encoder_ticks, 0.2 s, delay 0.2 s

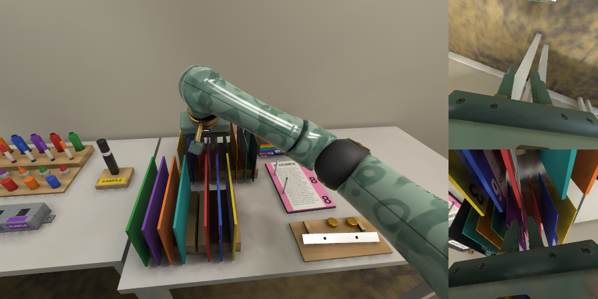R joints 85 12 -61 83 95 -131 111, 614 -68 1017, 41 -7 -91, 14 99 -2, 16. L joints -16 6 -13 119 38 -95 39, 294 149 662, 19 -22 -96, 8 97 -21, 28. Torso joints 287. Base. Head -12 37. Camera 172 -18 1336, 78 -17 -61, -21 -98 0
3016,2183,1355,2989,3128,553,3312,16,1870,2117,1897,3406,2482,966,2493,28,287,0,0,2048,1908,2471

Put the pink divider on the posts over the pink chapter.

2990,2179,1358,2967,3070,599,3264,16,1870,2117,1897,3406,2482,966,2493,29,287,0,0,2048,1908,2472
